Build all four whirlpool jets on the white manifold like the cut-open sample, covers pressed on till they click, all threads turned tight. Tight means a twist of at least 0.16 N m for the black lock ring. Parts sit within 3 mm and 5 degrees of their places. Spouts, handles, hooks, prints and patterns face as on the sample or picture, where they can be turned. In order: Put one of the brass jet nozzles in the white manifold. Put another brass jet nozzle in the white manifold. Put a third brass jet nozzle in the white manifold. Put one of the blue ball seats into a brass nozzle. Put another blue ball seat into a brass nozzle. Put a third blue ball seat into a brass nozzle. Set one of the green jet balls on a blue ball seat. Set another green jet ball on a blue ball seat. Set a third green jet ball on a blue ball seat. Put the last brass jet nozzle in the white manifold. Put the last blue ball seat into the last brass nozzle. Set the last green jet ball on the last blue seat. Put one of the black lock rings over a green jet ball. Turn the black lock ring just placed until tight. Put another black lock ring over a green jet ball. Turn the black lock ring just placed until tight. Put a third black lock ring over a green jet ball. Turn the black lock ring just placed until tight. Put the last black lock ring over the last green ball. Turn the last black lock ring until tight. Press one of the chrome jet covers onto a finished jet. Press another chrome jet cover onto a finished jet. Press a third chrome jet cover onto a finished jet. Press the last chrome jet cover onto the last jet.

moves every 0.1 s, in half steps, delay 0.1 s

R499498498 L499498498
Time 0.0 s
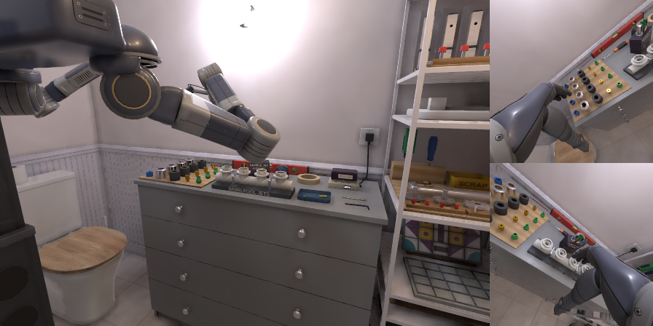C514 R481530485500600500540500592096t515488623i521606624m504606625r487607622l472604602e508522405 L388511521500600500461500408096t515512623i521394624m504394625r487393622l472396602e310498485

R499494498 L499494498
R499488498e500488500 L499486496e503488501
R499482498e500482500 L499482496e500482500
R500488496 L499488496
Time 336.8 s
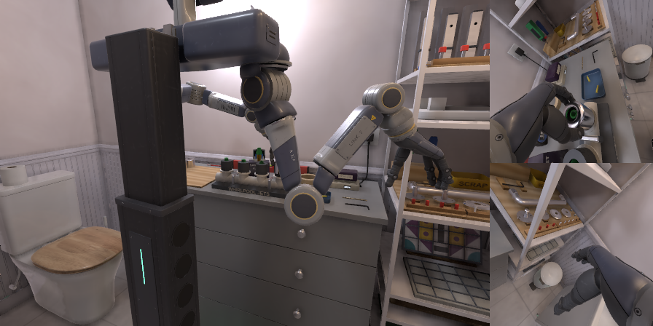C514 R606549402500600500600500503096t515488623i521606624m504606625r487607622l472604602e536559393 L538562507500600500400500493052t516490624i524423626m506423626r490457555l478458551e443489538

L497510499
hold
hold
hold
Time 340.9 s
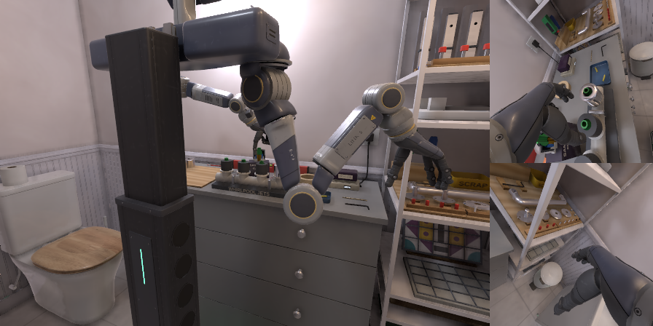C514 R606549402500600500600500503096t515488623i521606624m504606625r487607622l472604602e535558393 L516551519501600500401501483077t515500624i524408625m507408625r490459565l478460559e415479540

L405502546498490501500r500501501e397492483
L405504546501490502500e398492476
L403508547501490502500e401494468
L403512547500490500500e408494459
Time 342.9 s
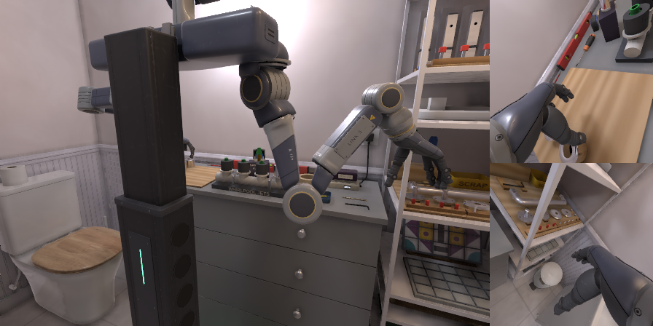C514 R606549402500600500600500503096t515488623i521606624m504606625r487607622l472604602e536559393 L412570572501600500415500447077t515499624i524408625m507408625r490460566l479461559e352499496

L428528534501490502500
L449524524501492502500
L472518512501494502500e504508503
L488510504500496500500e503500505
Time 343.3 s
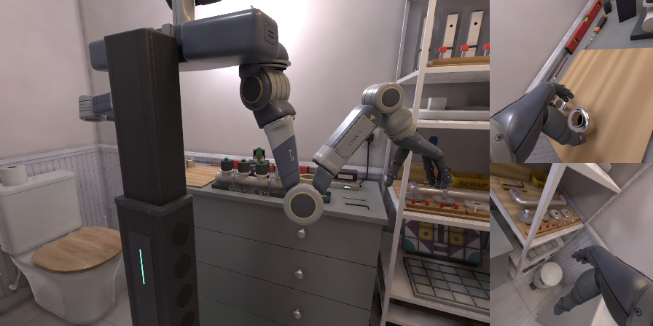C514 R606548402500600500600500503096t515488623i521606624m504606625r487607622l472604602e535559393 L398576579500600500419500441077t515499624i524408625m507408625r490460566l479461559e353505496

hold
hold
hold
hold
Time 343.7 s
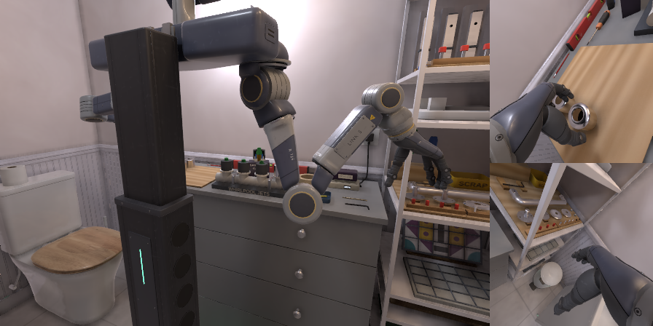C514 R606549402500600500600500503096t515488623i521606624m504606625r487607622l472604602e535558393 L397576580500600499420500440077t515499624i524408625m507408625r490460566l479461559e353504496

hold
L501498497
L503498496
hold
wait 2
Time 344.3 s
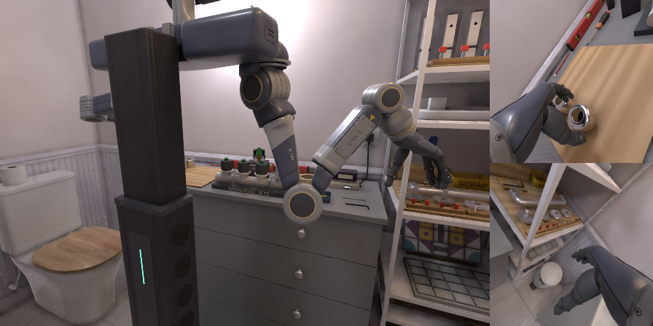C514 R606549402500600500600500503096t515488623i521606624m504606625r487607622l472604602e535558393 L398576579500600500420500440077t515499624i524408625m507408625r490460566l479461559e353504496

L499508498t500495500i500505500m500505500
L499518498
L499524498t500495500i500505500m500505500
L499522498t500495500i500505500m500505500
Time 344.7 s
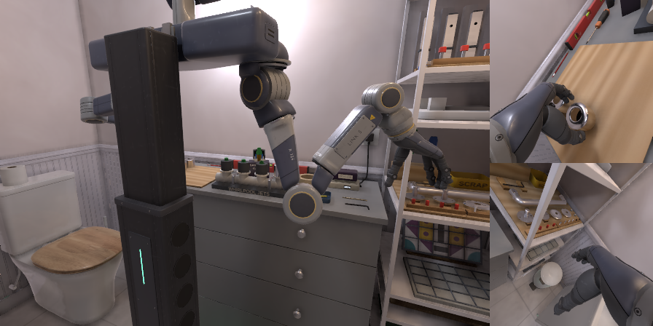C514 R606549402500600500600500503096t515488623i521606624m504606625r487607622l472604602e535558393 L398580580500600500420500440067t515495624i524413625m506412625r490460566l479461559e353507496

L501516497t500495500i500505500m500505500
L501510497t500496500i500505500m500505500
Lt500496500i500505500m500505500
L498500496t500496500i500505500m500505500
